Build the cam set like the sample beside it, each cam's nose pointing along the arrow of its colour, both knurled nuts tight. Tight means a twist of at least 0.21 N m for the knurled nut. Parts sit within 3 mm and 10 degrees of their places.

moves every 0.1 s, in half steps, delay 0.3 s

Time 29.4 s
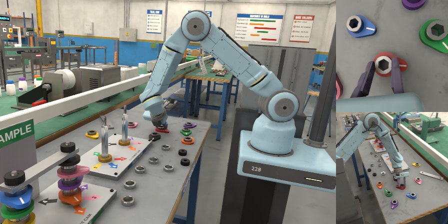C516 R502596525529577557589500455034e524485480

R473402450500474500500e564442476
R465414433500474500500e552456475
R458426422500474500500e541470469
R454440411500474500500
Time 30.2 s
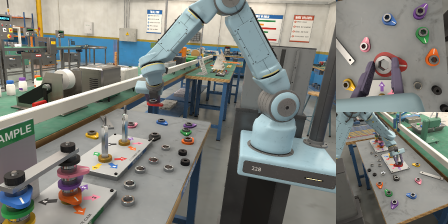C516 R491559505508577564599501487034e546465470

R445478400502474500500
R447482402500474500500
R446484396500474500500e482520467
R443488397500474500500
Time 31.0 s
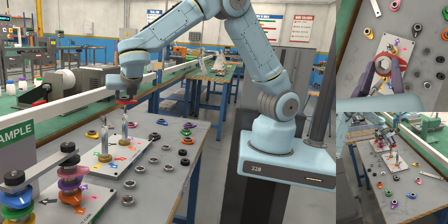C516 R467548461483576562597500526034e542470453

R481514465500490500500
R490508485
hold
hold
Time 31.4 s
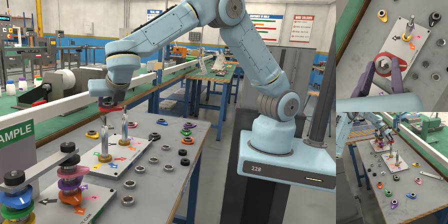C516 R458551444474576559592500540034e537477445

hold
R502518500500496500500
R502538502498494500500
R502544502
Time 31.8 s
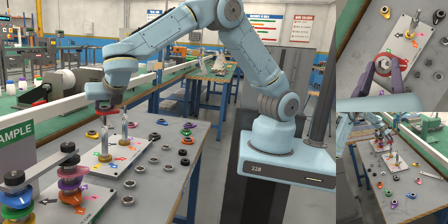C516 R457552442473576559591500542034e536478444

R500540500500498502500
R500524498
R502508500500500500500
hold
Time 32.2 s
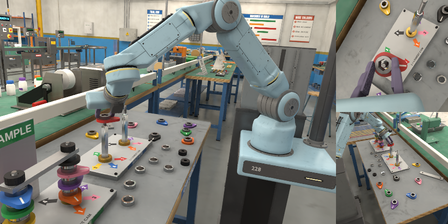C516 R457558442471577557590500544034e535480444

R500498500
hold
R498502498
R498506498
R498510498
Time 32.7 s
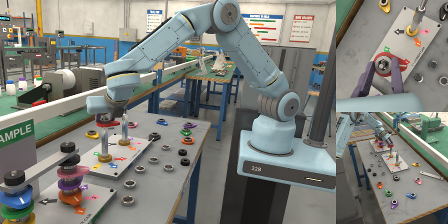C516 R457562442471577557589501545034e534481443

R500514500
R500518500
R500528498
R500544500e482522498
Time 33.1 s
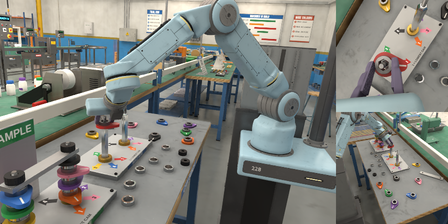C516 R457563441471577557590501545034e533481443

R500562500e476530495
R498568500502500500500e475534491
R500568500
R500560500
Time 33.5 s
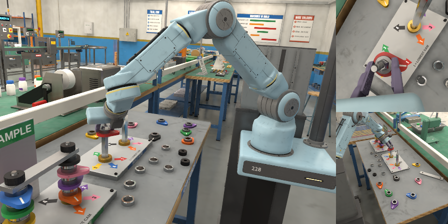C516 R457571441471577557589501545034e531484442

R500548500
R500530500
R500520500500500500512
R502508500
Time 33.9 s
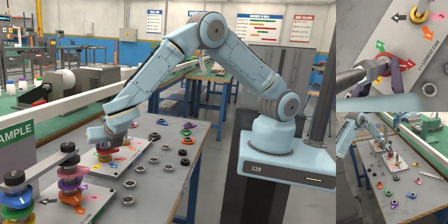C516 R457585441471576558589500545034e526492440

hold
R502500500
R502500500
hold
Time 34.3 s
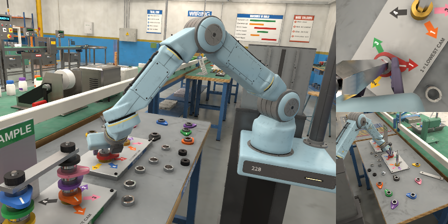C516 R457589441471576558589500545046e524495439

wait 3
R508484485500502500500
R518466468500506500500
R536458442500512500500
R553462424500516500497
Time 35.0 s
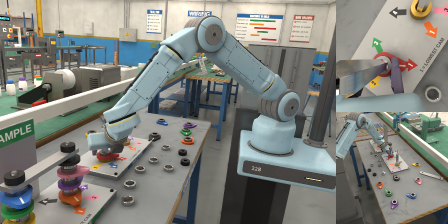C516 R458589441471576558589500545046e524495439

R571486411500516500500
R579512412500516500500
R571534425500516500500e514522454
R561540438500514500500e505528460
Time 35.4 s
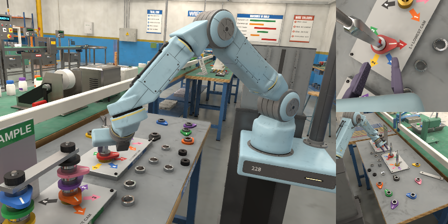C516 R465581430476576560593501537045e530491433

R540540461500510500500
R519534480500506500500
R505522495
hold
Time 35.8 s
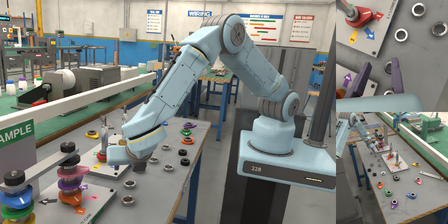C516 R482588412483576562597501526043e534494423

hold
hold
R498514500
R498526500
R500530500
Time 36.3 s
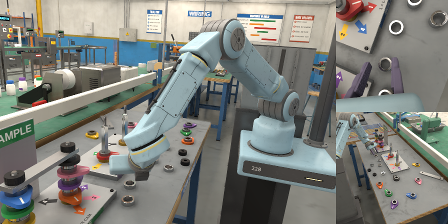C516 R483591411484576562597501524043e534498420

R500524500500502500479
R500514500
R500506500
hold
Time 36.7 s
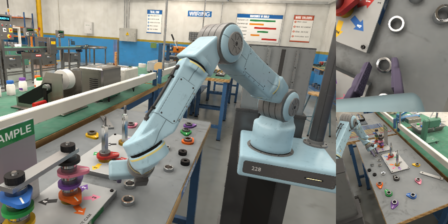C516 R483596411484576562597501524043e532501419

hold
hold
hold
R500480502
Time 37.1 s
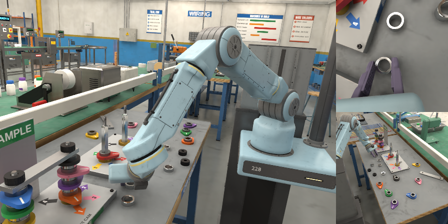C516 R483598411484576563597501523033e532502419

R497458504500504500500
R488432513500510500500
R481418522500514500500
R473412533500516500500
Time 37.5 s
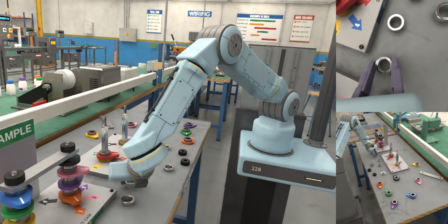C516 R483595411484576563597501523033e532501419

R464410542500518500500
R459416547500518498500
R457418551500518498500
R454424554500518500500e485490536
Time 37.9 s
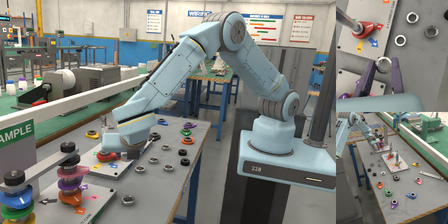C516 R478577417491577564599501512033e534493424

R449432560500518500500
R447448561502516500500
R452468554502512500500
R464486542500510500500
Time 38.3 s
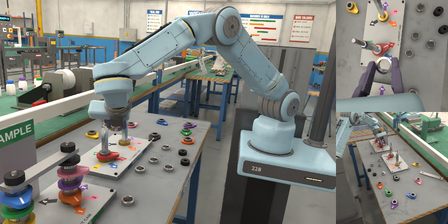C516 R468560428501577564600501498033e533489431

R476496529500506500500
R488498514
hold
hold
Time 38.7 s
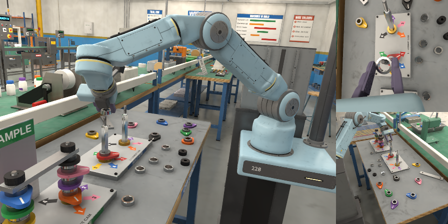C516 R459553439507577564599500489033e528492436

hold
R500522498
R500542498
R498550500
R500542500
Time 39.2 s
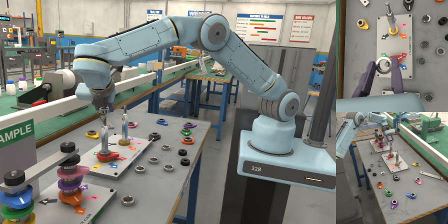C516 R458553440507576564599501489033e527493437

R500534500
R500528500
R500524500
R500528500
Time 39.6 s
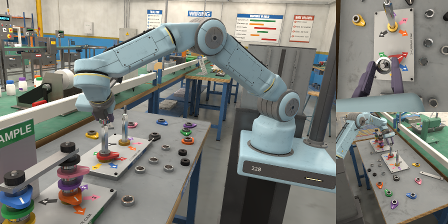C516 R458561440507576564599500489033e525496436

R500550500
R500572500
R500574500
R500560500
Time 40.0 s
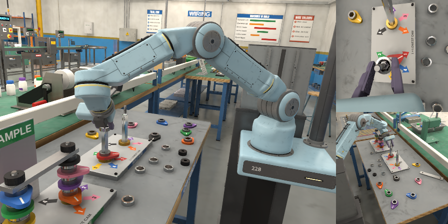C516 R458569440507576564599501489033e523499436

R500540500
R500524500498500502511e491510507
R502512500
R504504501500500500500
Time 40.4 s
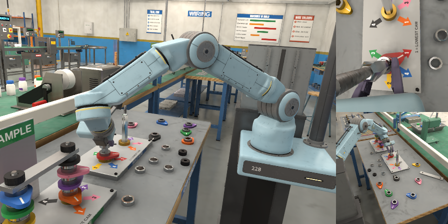C516 R458583440507576564599500489033e520506435

hold
R502500500
hold
hold
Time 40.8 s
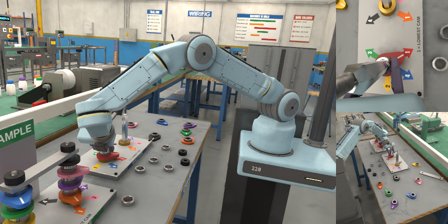C516 R458587440506577564599501489044e519507436

R500476498500510500503
R503448496500522500500
R508418499500534500500
R517400506500544500500
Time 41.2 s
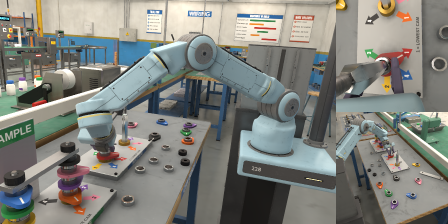C516 R459587440506577564599501489044e519507436

R539396524500550500500
R565408541500554500500
R587444560500556500500
R599484572500558498500
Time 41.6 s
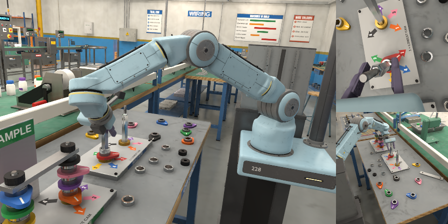C516 R461570440521577560594501465047e520503436

R601518574500558498500
R597536570500556498500e522452560
R596546568500556498500
R591552569500556498500
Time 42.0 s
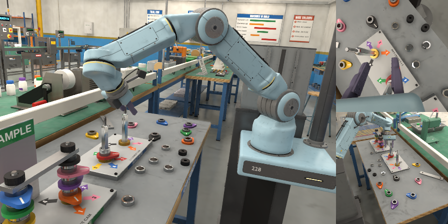C516 R475558450541577548575501434047e528487446

R588554566502556500500
R586556566502556500500
R586556568500554500500
R582556568500552500500
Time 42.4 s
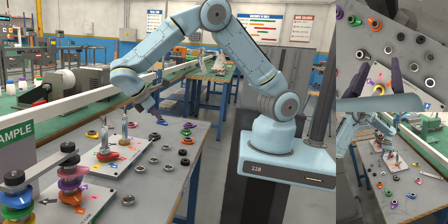C516 R499567467560577524537500407047e532478458

R572554560500548500500
R556548548500540500500
R538540531500530500500
R522532517500520500500
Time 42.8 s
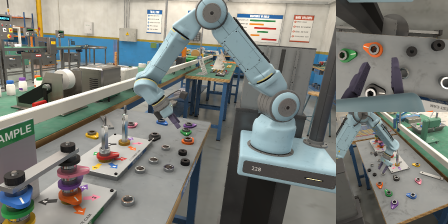C516 R518580482564577498496500400047e532476469

R507518507
hold
R500500500
hold
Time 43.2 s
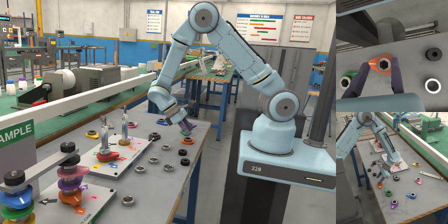C516 R527588489562577483473500404047e529479477

R500502500
R500514502
R497526504
R497528504
R500524502500500500477
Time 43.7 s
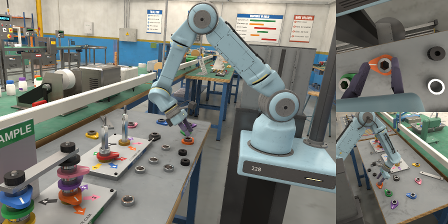C516 R527590489561577482471500404047e528480478

R500516500
hold
hold
R500500500
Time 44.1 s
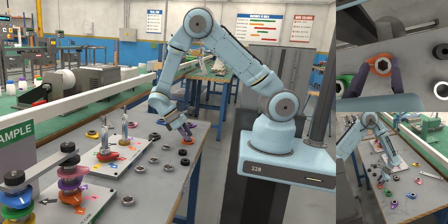C516 R527595490562577482471500404047e525484478

hold
hold
hold
hold
